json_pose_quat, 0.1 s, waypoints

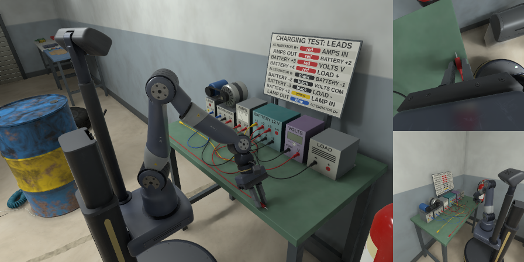R 318 -321 16, -1 -50 -87, -100 0 1, 19. Base. Camera -215 -815 723, 45 75 -48, 82 -56 -10
{"arm": {"position": [0.318, -0.321, 0.016], "rotation": [0.186, 0.682, -0.684, 0.181], "gripper": 0.019}, "base": [0.000, 0.000, 0.000]}

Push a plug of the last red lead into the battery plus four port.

{"arm": {"position": [0.317, -0.321, 0.014], "rotation": [0.185, 0.682, -0.684, 0.181]}}
